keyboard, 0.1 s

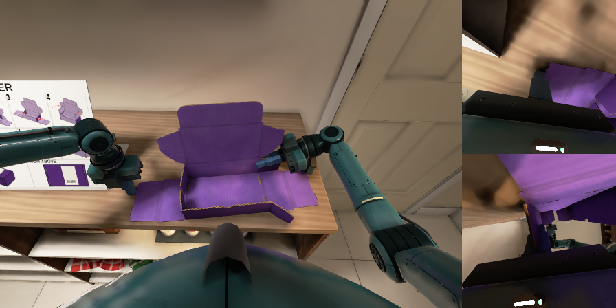R 86 474 396, -93 34 -11, 12 0 -99, 3. L -284 507 321, 3 100 0, 99 -3 13, 0. Base. Head -1 48. Camera 524, 0 74 67, 100 0 0

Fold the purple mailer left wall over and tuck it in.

R> x2 L> d3 r9 l1
